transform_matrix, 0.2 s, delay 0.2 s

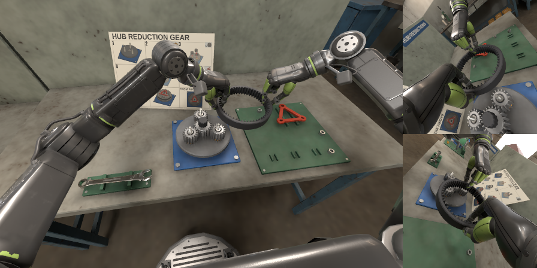R 493 -303 139, 6 17 -98, 33 92 18, 2, tips 15 33 124, 16 56 125, 6 45 63, -10 43 56, -22 42 51. L 498 -134 142, 6 -16 -99, -33 93 -17, 1, tips 15 -36 124, 16 -58 125, 7 -45 63, -10 -43 56, -22 -42 51. Base. Head -9 50. Camera 101 -15 489, 63 -10 -77, -16 -99 0
right matrix: -0.940 0.335 0.060 0.493 0.340 0.925 0.169 -0.303 0.001 0.180 -0.984 0.139; gripper: 0.002; thumb: 0.015 0.033 0.124; index: 0.016 0.056 0.125; middle: 0.006 0.045 0.063; ring: -0.010 0.043 0.056; little: -0.022 0.042 0.051
left matrix: -0.942 -0.328 0.063 0.498 -0.334 0.929 -0.156 -0.134 -0.007 -0.168 -0.986 0.142; gripper: 0.001; thumb: 0.015 -0.036 0.124; index: 0.016 -0.058 0.125; middle: 0.007 -0.045 0.063; ring: -0.010 -0.043 0.056; little: -0.022 -0.042 0.051
base: 0.000 0.000 0.000
head: -0.157 0.874

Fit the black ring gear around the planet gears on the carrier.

right matrix: -0.940 0.336 0.061 0.490 0.341 0.924 0.172 -0.290 0.001 0.182 -0.983 0.142; gripper: 0.000; thumb: 0.020 0.062 0.111; index: 0.022 0.027 0.110; ring: -0.010 0.043 0.055; little: -0.021 0.042 0.051
left matrix: -0.942 -0.331 0.064 0.496 -0.337 0.928 -0.159 -0.122 -0.007 -0.171 -0.985 0.146; gripper: 0.000; thumb: 0.023 -0.064 0.111; index: 0.022 -0.030 0.111; ring: -0.011 -0.042 0.056; little: -0.021 -0.041 0.051
